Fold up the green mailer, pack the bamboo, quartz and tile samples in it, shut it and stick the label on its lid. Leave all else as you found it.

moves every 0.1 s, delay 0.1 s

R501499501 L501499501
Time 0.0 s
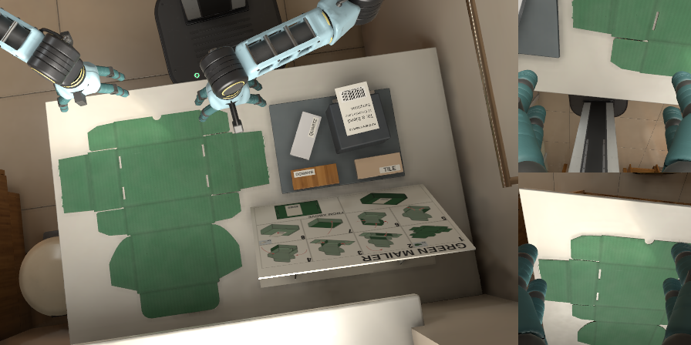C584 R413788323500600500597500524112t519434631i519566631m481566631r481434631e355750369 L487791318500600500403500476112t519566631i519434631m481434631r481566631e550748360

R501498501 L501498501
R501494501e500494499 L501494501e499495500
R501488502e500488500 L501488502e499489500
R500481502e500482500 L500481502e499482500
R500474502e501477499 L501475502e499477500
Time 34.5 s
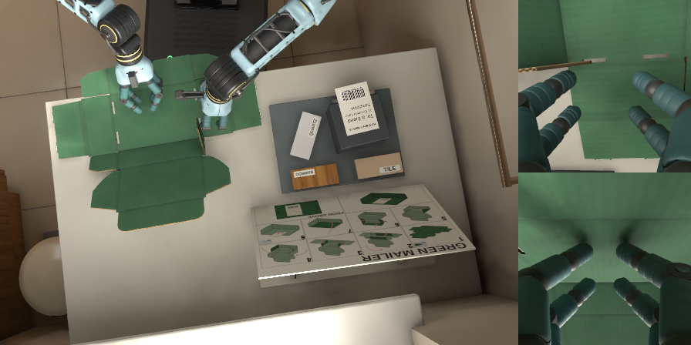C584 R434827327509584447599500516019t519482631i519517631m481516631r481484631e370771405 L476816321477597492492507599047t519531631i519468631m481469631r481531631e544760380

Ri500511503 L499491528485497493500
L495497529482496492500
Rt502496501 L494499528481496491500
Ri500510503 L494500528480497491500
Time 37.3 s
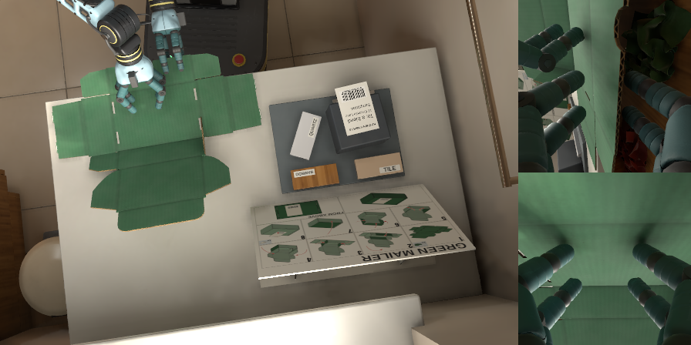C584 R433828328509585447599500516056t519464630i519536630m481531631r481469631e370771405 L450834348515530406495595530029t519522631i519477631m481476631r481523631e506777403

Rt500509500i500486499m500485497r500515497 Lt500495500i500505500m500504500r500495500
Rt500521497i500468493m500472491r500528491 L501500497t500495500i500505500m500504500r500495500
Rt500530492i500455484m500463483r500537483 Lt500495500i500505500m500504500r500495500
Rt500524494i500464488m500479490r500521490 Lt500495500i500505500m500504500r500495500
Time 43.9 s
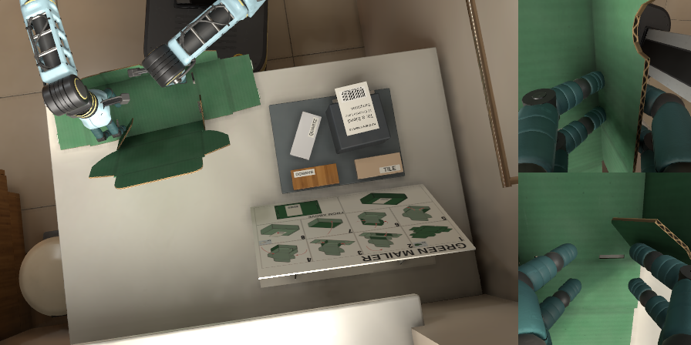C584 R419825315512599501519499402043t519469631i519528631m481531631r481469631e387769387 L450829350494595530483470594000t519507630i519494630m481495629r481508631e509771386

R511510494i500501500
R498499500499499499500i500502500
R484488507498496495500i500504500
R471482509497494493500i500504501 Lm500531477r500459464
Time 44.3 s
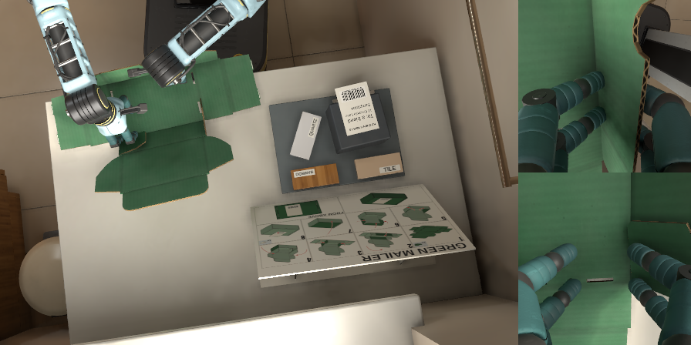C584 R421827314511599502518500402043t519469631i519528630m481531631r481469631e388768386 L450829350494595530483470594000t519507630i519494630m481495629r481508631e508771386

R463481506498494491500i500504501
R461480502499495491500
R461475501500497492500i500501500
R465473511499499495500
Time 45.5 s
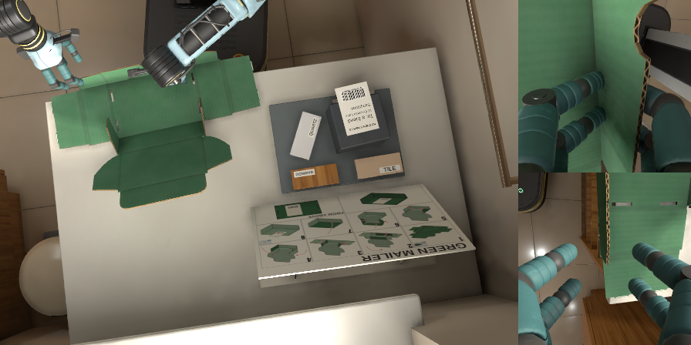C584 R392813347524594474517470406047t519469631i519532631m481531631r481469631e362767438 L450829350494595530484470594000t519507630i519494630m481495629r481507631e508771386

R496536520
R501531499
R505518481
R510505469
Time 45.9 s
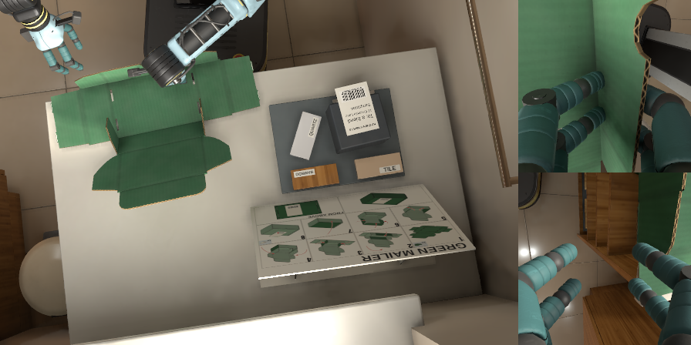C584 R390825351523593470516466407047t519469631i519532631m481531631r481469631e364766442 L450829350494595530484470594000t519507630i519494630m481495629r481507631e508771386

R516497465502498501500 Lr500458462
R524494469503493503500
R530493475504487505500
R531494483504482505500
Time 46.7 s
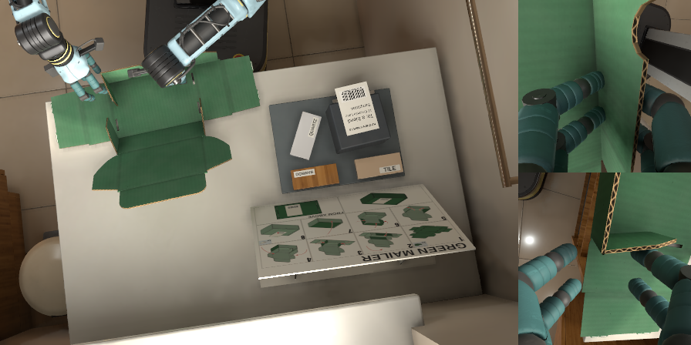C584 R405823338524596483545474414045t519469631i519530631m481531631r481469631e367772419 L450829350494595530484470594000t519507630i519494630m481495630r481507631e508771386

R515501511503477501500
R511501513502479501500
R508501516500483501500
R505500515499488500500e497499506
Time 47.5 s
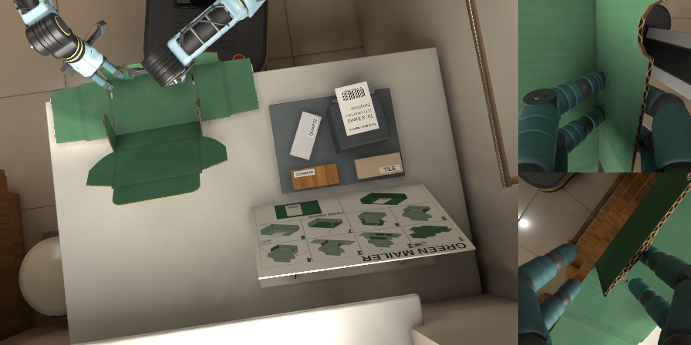C584 R410822343526596493569476431048t519469631i519533631m481531631r481469631e365771417 L450829350495595530484470594000t519507630i519494630m481494630r481507631e508771386

R493474486491514496500i500498500
R493471491485509496500i500498500
R495472495482503498500
R497478494484496502500
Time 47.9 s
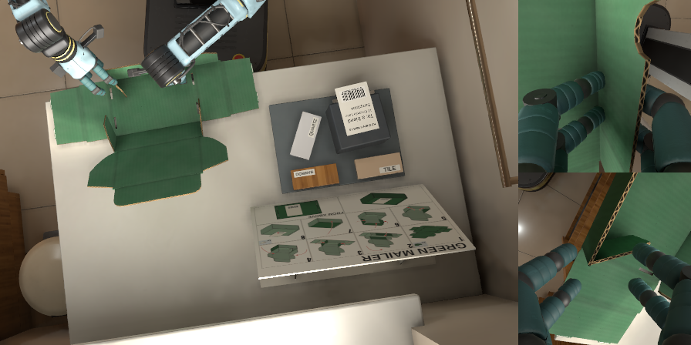C584 R408814339528594479559466426047t519469631i519531631m481531631r481469631e363770422 L450829350495595530484470594000t519507630i519494630m481494630r481507631e508771386

R500486492488489506500
R502492490491485509500
R503495489493482511500
R503496489493482512500
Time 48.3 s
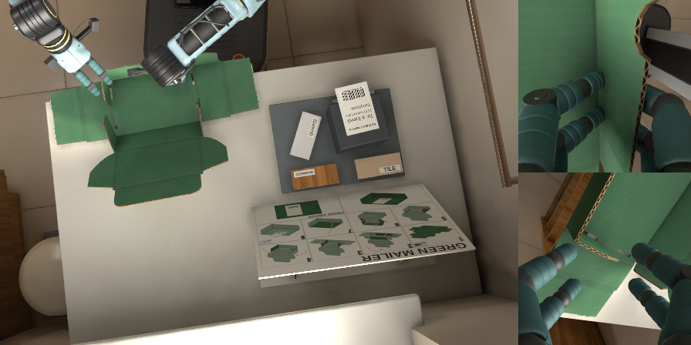C584 R408810336525592469570461440046t519469631i519531631m481531631r481469631e360768420 L450829350495595530484470594000t519507630i519494630m481494630r481507631e508771386

R503497489493481512500
R503497489493481512500
R503497489494481512500
R503496489494482512500
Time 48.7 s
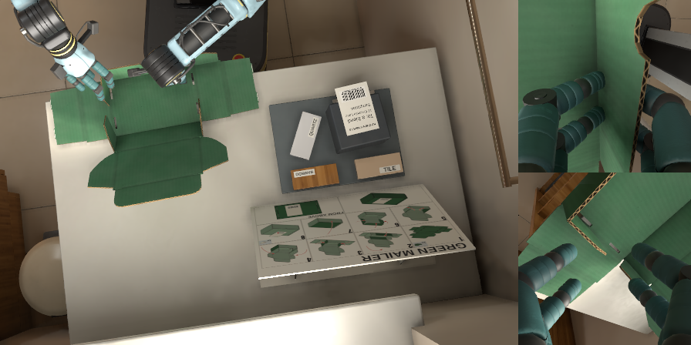C584 R409809332519592467586468460046t519469631i519531631m481531631r481469631e358767414 L450829350495595530484470594000t519507630i519494630m481494630r481507631e508771386

R504496490494482512500
R504496490493482511500 Li500534476
R503497489493481511500
R503497489493481511500
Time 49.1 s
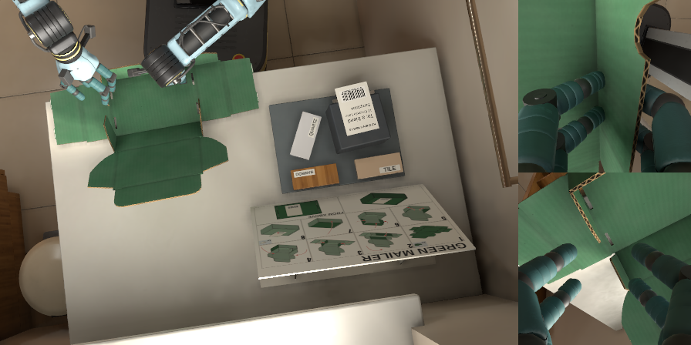C584 R410807328513592463596479482046t519469631i519531631m481531631r481469631e357765409 L450829350495595530484470594000t519507630i519494630m481494630r481507631e508771386

R503497489494481512500
R503497490494482512500
R503497490493482512500
R503497492494485510500
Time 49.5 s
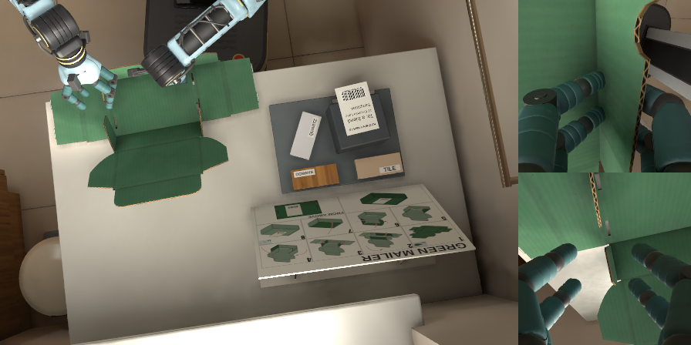C584 R410807324509591459600493506046t519469631i519531631m481531631r481469631e357763404 L450829350495595530484470594000t519507630i519494630m481494630r481507631e508771386

R502498495
hold
hold
hold
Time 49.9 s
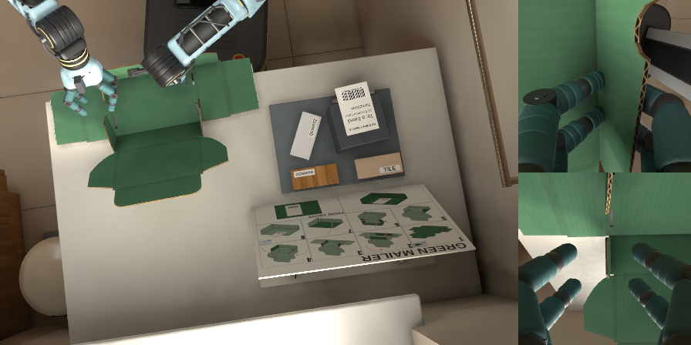C584 R411806322507589456599500516046t519469631i519531631m481531631r481469631e356763403 L450829350495595530484470594000t519507630i519494630m481494630r481507631e508771386

hold
hold
R501499501 Lm500531479r500458459
R502499501
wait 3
R502509499506499501500t500505500i500495500m500495500r500505500 L501502501498500499500
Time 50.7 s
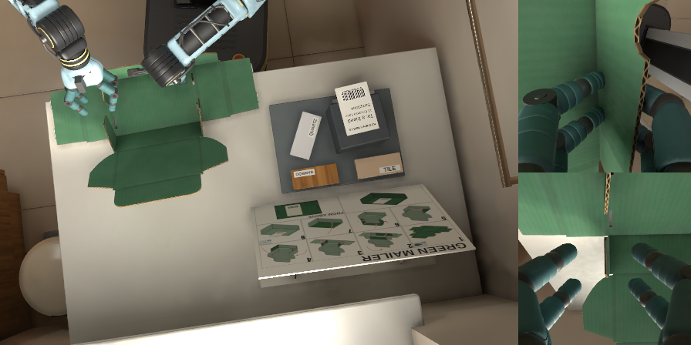C584 R411806322507589456599500516046t519469631i519531631m481531631r481469631e357763403 L450829350495595530484470594000t519507630i519494630m481494630r481507631e508771386

R503517498512499502500 L500502502496500499500
R504522496515499503500t500505500m500495500 L500502502496500499500
R503521496515499503500t500507498i500489497m500489498r500511498
R502519496514499502500t500501500i500498500m500499500r500501500
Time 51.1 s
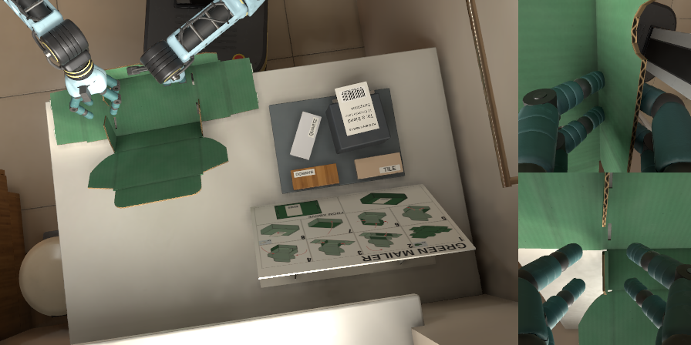C584 R412813321505595470598500517033t519475631i519525631m481524631r481475631e361764397 L450829350495596526484474595000t519507630i519494630m481494630r481507631e509772387

R501519496513500502500i500501500 L501503501
R501519496513500502500r500497501
R501518497513500503500
R502512498
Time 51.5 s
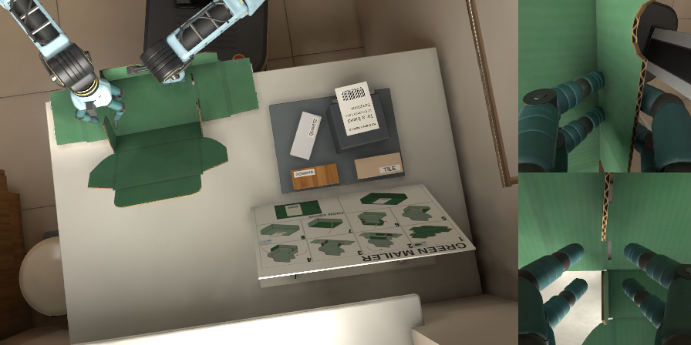C584 R412820320503599486598500518034t519475631i519525631m481525631r481475631e367764391 L450829350495597526484474595000t519507630i519494630m481494630r481507631e509772387

R501505499504500501500
hold
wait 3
Rm500491500r500509500
Rm500486497r500515497
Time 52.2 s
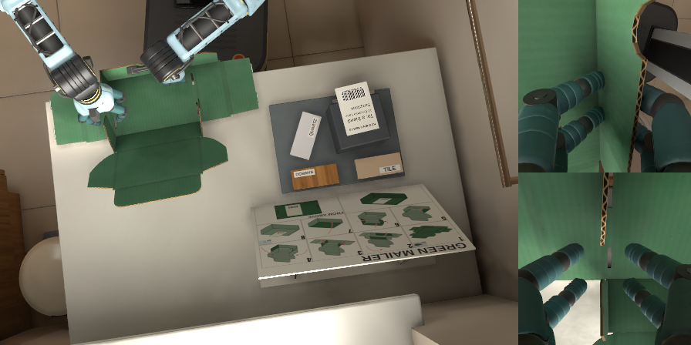C584 R412821319502599489598500518035t519475631i519525631m481525631r481475631e369764389 L450829350495597526484474595000t519507630i519494630m481494630r481507631e509772387

Rm500486497r500515496
Rm500486496r500514495
Rm500488496r500513496
Rm500488496r500511496 Lr500458458
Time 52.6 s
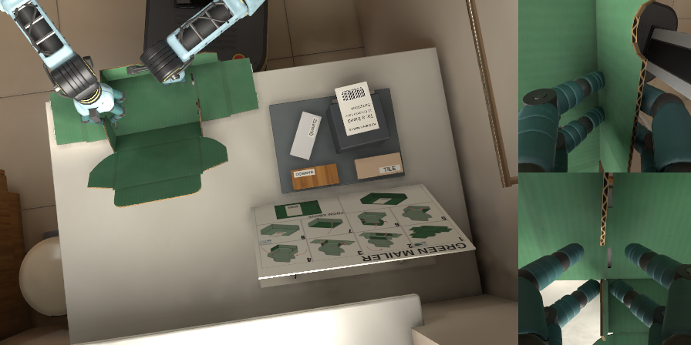C584 R412821319502599489598500518035t519475631i519525631m481509628r481492627e369764389 L450829350495597526484474595000t519507630i519494630m481494630r481507631e509772387

Rm500488496r500511496
Rm500488495r500512495
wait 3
R500501501
R499503505
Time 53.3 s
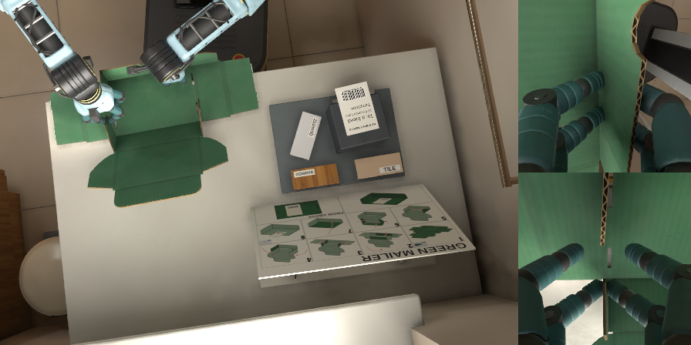C584 R412821319502599489598500518035t519475631i519525631m481507628r481493628e369764389 L450829350495597526484474595000t519507630i519494630m481494630r481507631e509772387

R498507508
R498509511
R498511511
R498512511
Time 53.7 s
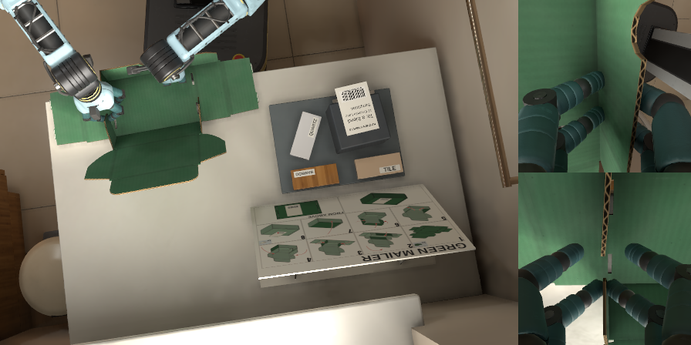C584 R412823322502599489598500518035t519475631i519525631m481507628r481493628e368765392 L450829350495597526484474595000t519507630i519494630m481494630r481507631e509772387

R499513509
R501513508
R503511506
R508507504
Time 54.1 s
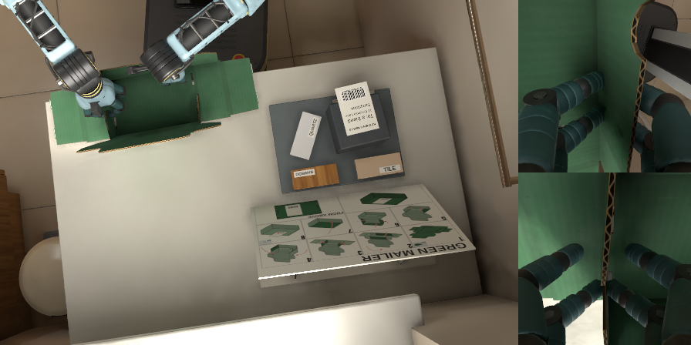C584 R411828325502599489598500518035t519475631i519525631m481507628r481493628e367766394 L450829350495597526484474595000t519507630i519494630m481494630r481507630e509772387

R512504502
R515501501
R514500501
R511500501
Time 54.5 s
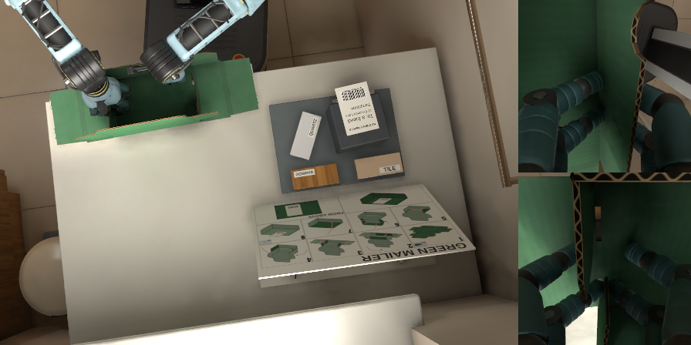C584 R415829325502599489598500518035t519475631i519525631m481507628r481493628e370767393 L450829350495597526484474595000t519507630i519494630m481494630r481507630e509772387

hold
hold
R501500501
hold
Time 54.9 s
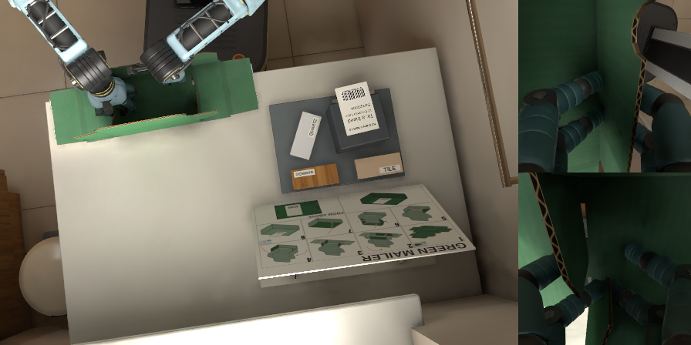C584 R417829325502599489598500517035t519474631i519525631m481508628r481493628e371767392 L450829350495597526484474595000t519507630i519494630m481494630r481507630e509772387

Rt500508500
Rt500515500 Lt500475484r500458457
Rt500516500
hold
hold
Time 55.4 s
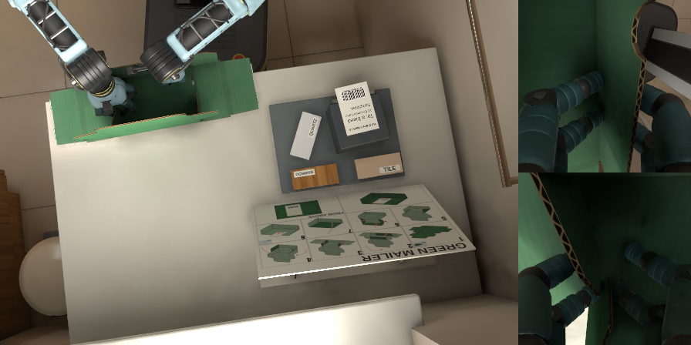C584 R417829325502599489598500517020t519489632i519525631m481508628r481493628e371767392 L450829350495597526484474595000t519507630i519494630m481494630r481507630e509772387

hold
hold
hold
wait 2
Rt500506497i500493502
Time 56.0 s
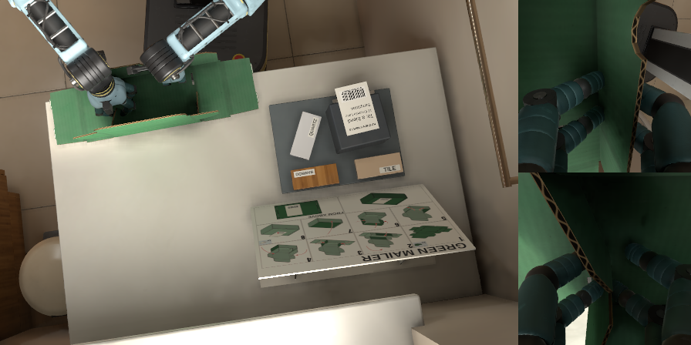C584 R417829325502599489598500517017t519492631i519525631m481508628r481493628e371767392 L450829350495597526484474595000t519507630i519494630m481494630r481507630e509772387

Ri500484495
Ri500484495
Ri500484494
Ri500485493
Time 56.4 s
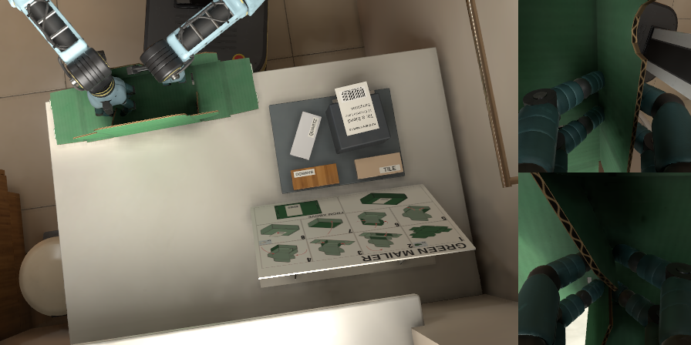C584 R417829325502599489598500517001t519496629i519513628m481508628r481493628e371767392 L450829350495597526484474595000t519507630i519494630m481494630r481507630e509772387

Rt500503498i500485493
Rt500506497i500485492
hold
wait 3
R501502501501500500500
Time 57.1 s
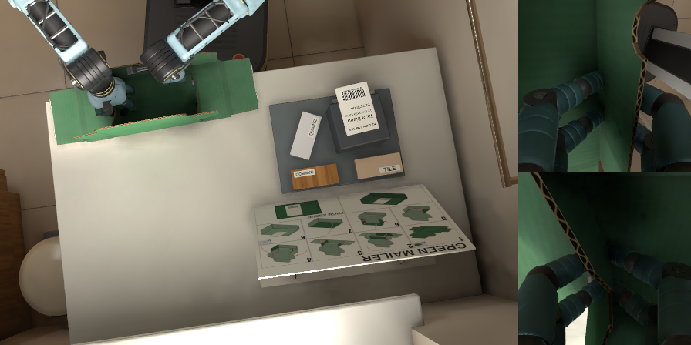C584 R417829325502599489598500518000t518495629i519510627m481508629r481493628e371767392 L450829350495597526484474595000t519507630i519494630m481494630r481507630e509772387

R501505501502500500500
R501507501
R500508501502499501500
R500509501502499501500t501503499
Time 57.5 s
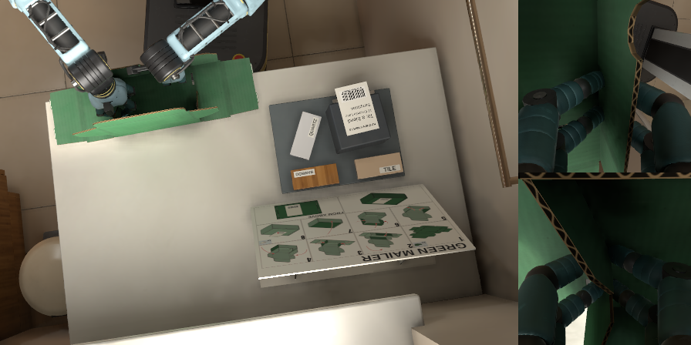C584 R417830325501600491598500518000t518495629i519510627m481508629r481493628e372767392 L450829350495597525484474595000t519506630i519493630m481494630r481506630e509772387

R500510501t501505498
R500510501502500500500t502508498
Rt502510498
Rt502512498
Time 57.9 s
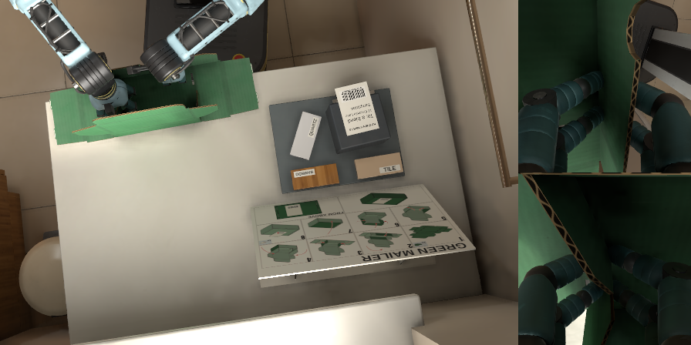C584 R417830325501600493598500518000t518495629i519510627m481508629r481493628e373767390 L450829350495597525484474595000t519506630i519493630m481494630r481506630e509772387

Rt502514497
hold
R501511502
hold
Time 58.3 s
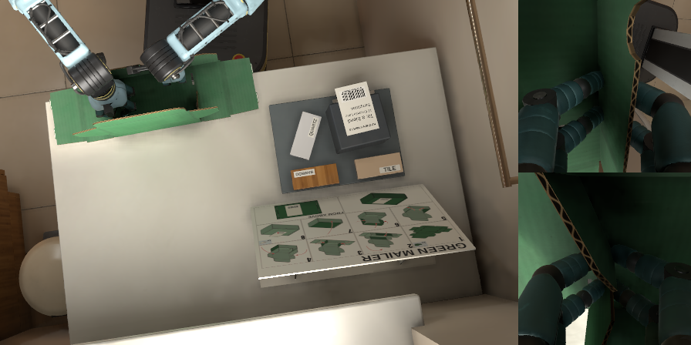C584 R417830325501600493598501519000t518498630i519512628m481508629r481494628e373766390 L450828350495597525484474595000t519506630i519493630m481493630r481506630e509772387

Lt500482490i500526485m500523487r500466473
Lt500495498i500508497m500507497r500489494
Lt500501500i500499500m500499500r500501500
Lt500503500i500497500m500497500r500503500
Lt500505500i500495500m500495500r500505500
Lt500519500i500481500m500481500r500520500
L501501500t500521500i500474499m500474499r500522500
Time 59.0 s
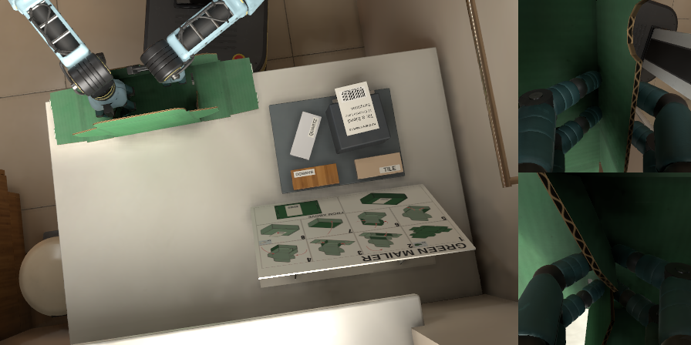C584 R417830325501600493598501519000t518498630i519512628m481508629r481494628e373767390 L450829350495596526484474595008t519512630i519488631m481488630r481511631e509772387

Lt500516500m500479500r500517500
Li500481500m500483501
Li500486500m500488501
Li500488501m500489501
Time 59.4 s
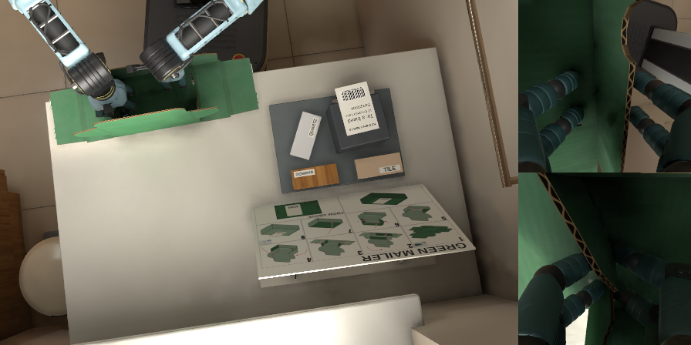C584 R417830325501600493598501519000t518498630i519513628m481508629r481494628e373766390 L450828351495597526484474595046t519531631i519469629m481470630r481531631e509772387

Lm500489501
hold
Li500491502m500490502
L502502498i500492502
L503497496m500491502
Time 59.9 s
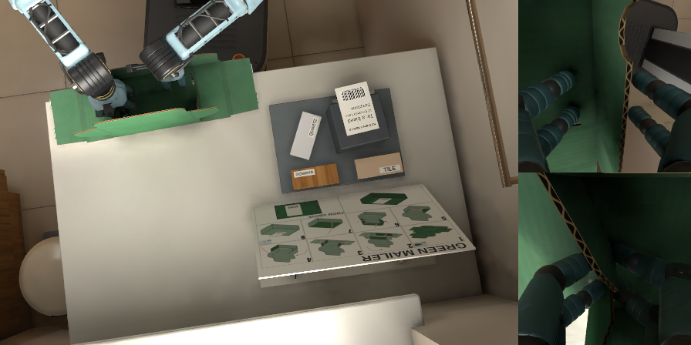C584 R417830325501600493598501519000t518498630i519513628m481508629r481494628e373766390 L449828351495597525484474595049t519531631i519467630m481468630r481531631e509772387

L503489494499500500500i500493502
L503480492495499500500i500496501m500494501e508498497
L503473493489499500500i500505500m500503500
L505471495484499500500i500508499m500507499
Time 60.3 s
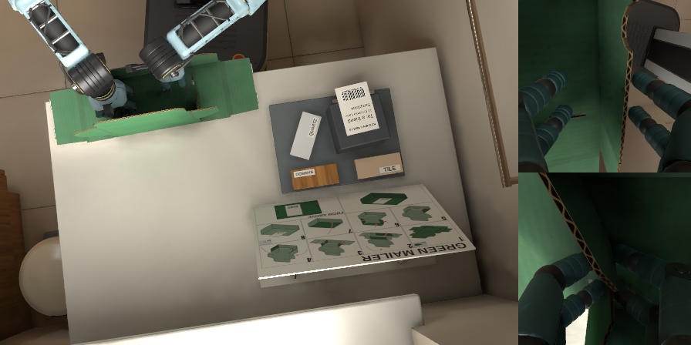C584 R417830325501600493598501519000t518498630i519513628m481508629r481494628e373766390 L450822348495598520483480597054t519531631i519461632m481461632r481531631e511771386

L508472499481499500500m500508499
L516476507479500501500
L525482517478500502500i500502500
L536490529478501502500
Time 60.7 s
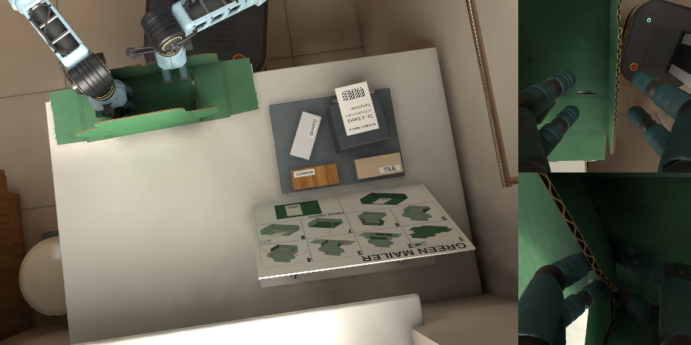C584 R417830325501600493598500519000t518498630i519513628m481508629r481494628e373766390 L456813351493599492483507598047t519531631i519468631m481468631r481531631e522773392

L544496538478501503500
L547500543478501503500
L545504543480501503500
L531518534486501502500
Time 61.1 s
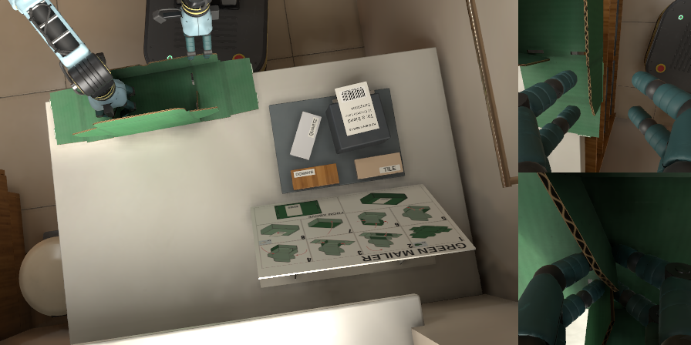C584 R417830325501600493598501519000t518498630i519513628m481508629r481494628e373766390 L470813362490595469483529594047t519531631i519469631m481469631r481531631e545771408

L517531523e528487522
L507536507
L504530493
L503518478
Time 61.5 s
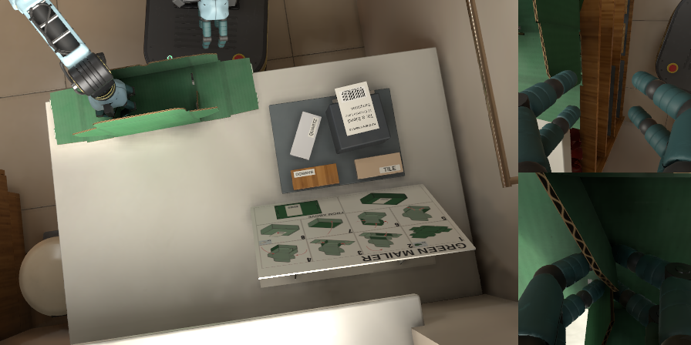C584 R417830325501600493598501519000t518498630i519513628m481508629r481494628e373766390 L474824366489593464484534592047t519531631i519469631m481469631r481531631e552768413

L502508467501501500500
L497501462502504500500
L490498462504507499500
L483497467506512498500
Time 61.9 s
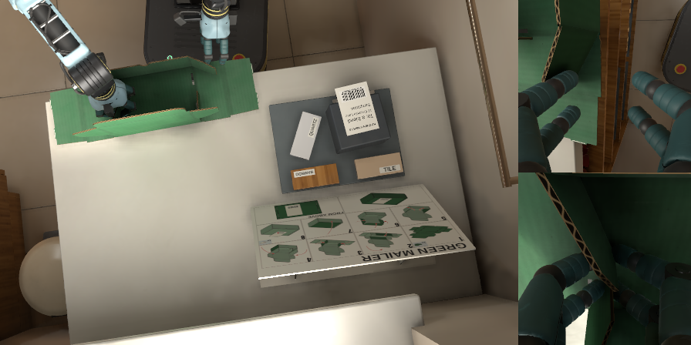C584 R417830325500600493598501519000t518498630i519513628m481508629r481494628e373766390 L473825356488593466487532594045t519531631i519471631m481469631r481531631e548769407

L478497473506517497500
L477497482505521498500i500497500
L478498489504522499500
L481499495503523501500
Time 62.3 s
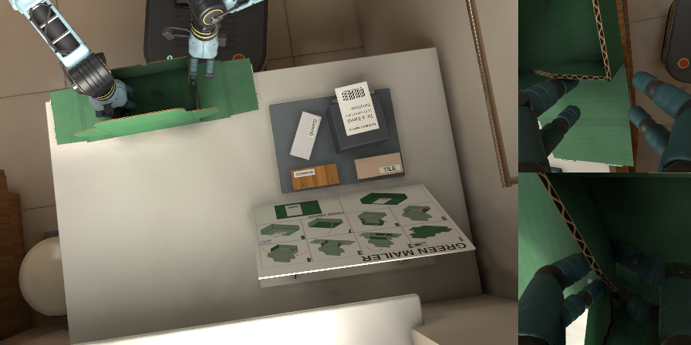C584 R417830325501600493598501519000t518498630i519513628m481508629r481494628e373766390 L466824349485596475509527596046t519531631i519469631m481469631r481531631e542770397

L483500499503522501500e496495482
L484500503503522501500
L486500506503522499500
L488500510501518499500
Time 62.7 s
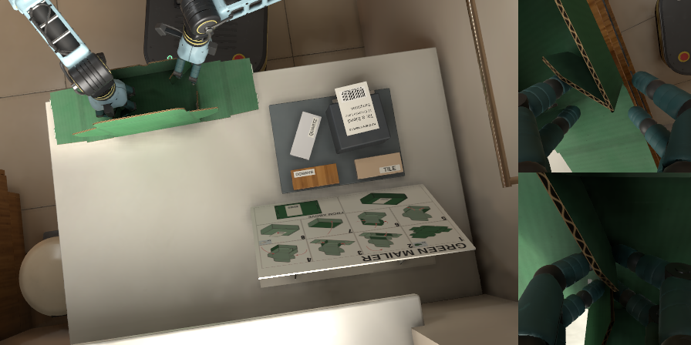C584 R417830325501600493598501519000t518498630i519513628m481508629r481494628e373766390 L460824349479596483534524591047t519531631i519468631m481469631r481531631e540768391

L490500512500514499500i500499501
L494500509
L499499503500502500500
L505493494500493501500i500502500
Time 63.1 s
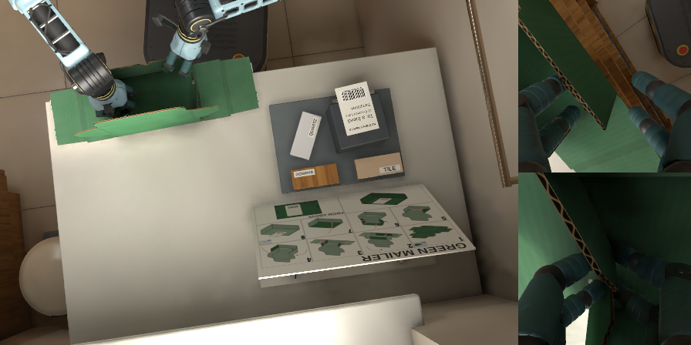C584 R417830325501600493598501519000t518498630i519513628m481508629r481494628e373766390 L458824352478596485545523586050t519531631i519466632m481469631r481531631e540768391

L510485488499486502500
L512476489492485501500i500503499
L511471493485489499500i500503499
L510471498482495496500
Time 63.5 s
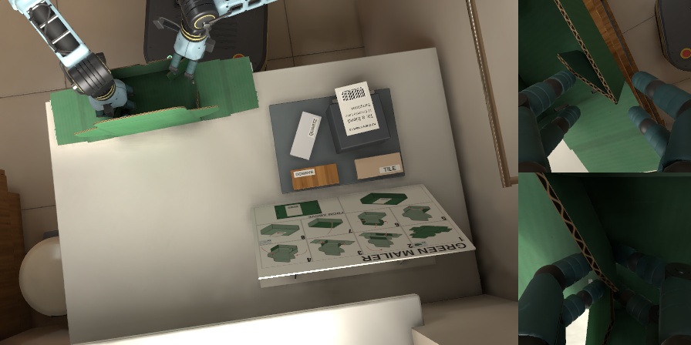C584 R417830325501600493598501519000t518498630i519513628m481508629r481494628e373766390 L461817349480595475532530590047t519531631i519468631m481469631r481531631e543768392

L511475501483501493500i500501500
L512481502486507490500
L514486502489512487500
L514489503491515485500
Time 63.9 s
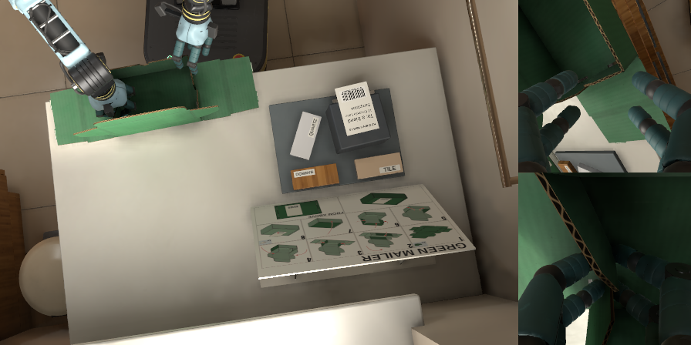C584 R417830325501600493598501519000t518498630i519513628m481508629r481494628e373766390 L465809350487590459540543581046t519531631i519469631m481469631r481531631e546766393

L515491503492516484500
L514492504492516484500
L514492504492516484500
L515492503492516485500
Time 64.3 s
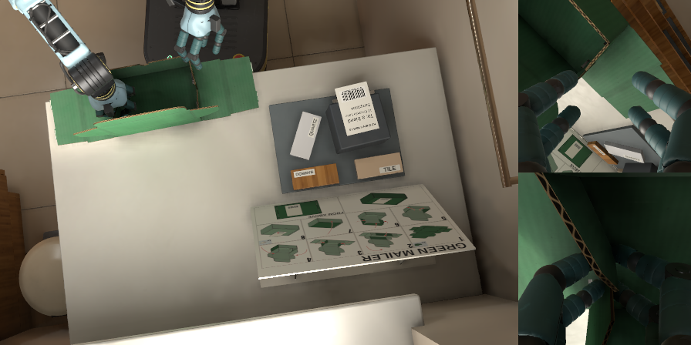C584 R417830325501600493598501519000t518498630i519513628m481508629r481494628e373766390 L471805351496587451565540565046t519531631i519469631m481469631r481531631e548764390

L515493504492515485500
L515496505492515485500
L514500507492515484500e508492496
L514509510490513484500e505496499
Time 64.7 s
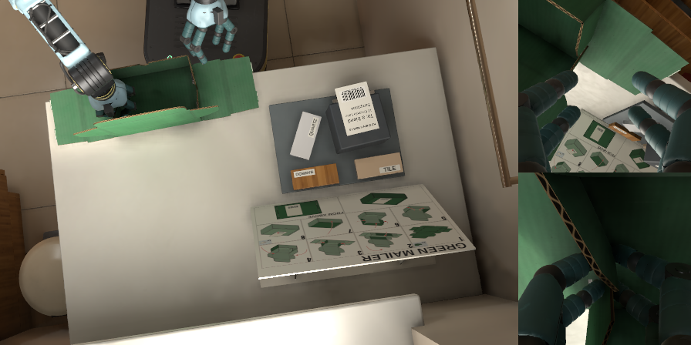C584 R417830325501600493598501519000t518498630i519513628m481508629r481494628e373766390 L476804353500582443580534549046t519531631i519469631m481469631r481531631e551761389

L514518513488510483500
L514526517486508483500
L514531519485507483500
L514534521485507484500
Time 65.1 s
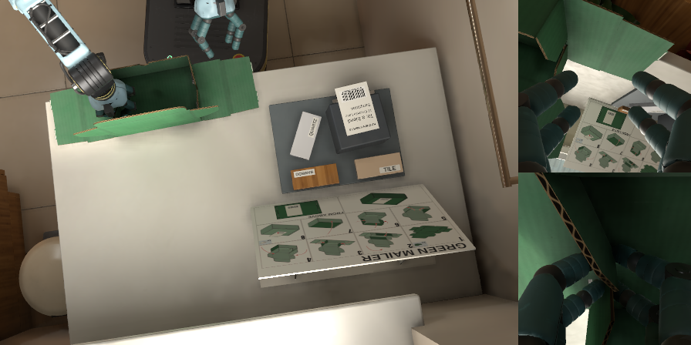C584 R417830325501600493598501519000t518498630i519513628m481508629r481494628e373766390 L481811358509571431591523535046t519531631i519469631m481469631r481531631e551762391

L514535520485508484500
L514535521486508484500
L514535520486508484500
L513537518486507485500e484513510
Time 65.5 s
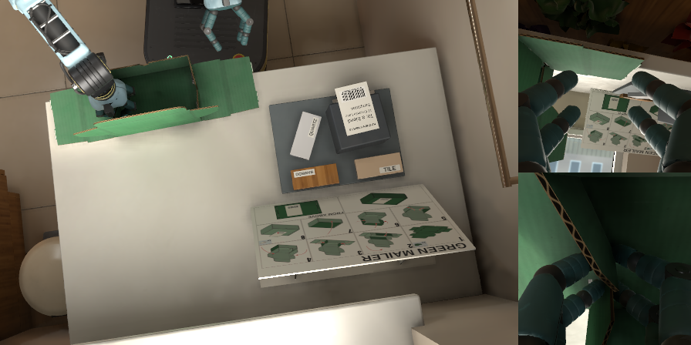C584 R417830325501600493598501519000t518498630i519513628m481508629r481494628e373766390 L486824365515553417597508522046t519531631i519469631m481469631r481531631e548766396

L512541512488506487500e480513508
L509549502492504491500
L506552494
L504538493
